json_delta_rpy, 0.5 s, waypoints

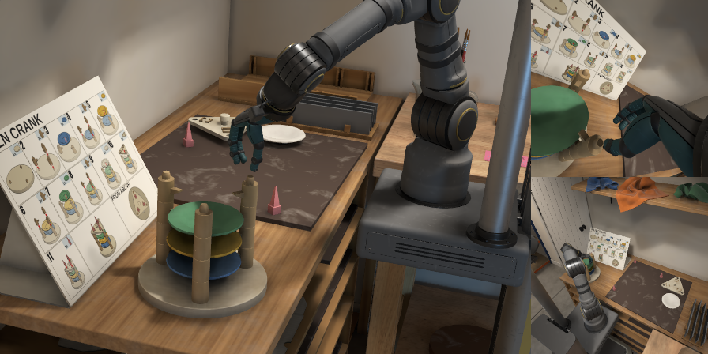R 366 289 1071, -1 1 -100, 82 -57 -1, 28, tips 13 19 104, 18 60 105, 3 60 105. Base. Camera -5 1542 1589, 24 -89 -39, -96 -28 6

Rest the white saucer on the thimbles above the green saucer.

{"arm": {"position": {"x": 79.1, "y": -91.3, "z": 0.0}, "rotation": {"roll": 4.9, "pitch": 7.5, "yaw": 27.4}, "grip": 0.24, "thumb": {"thumb_x": 0.6, "thumb_y": 5.5, "thumb_z": -1.0}, "index": {"index_x": -0.1, "index_y": -5.3, "index_z": -0.6}, "middle": {"middle_x": 0.0, "middle_y": -2.3, "middle_z": 0.0}}, "base": {"forward": 0.5, "left": -0.2, "turn_left": 0.0}}
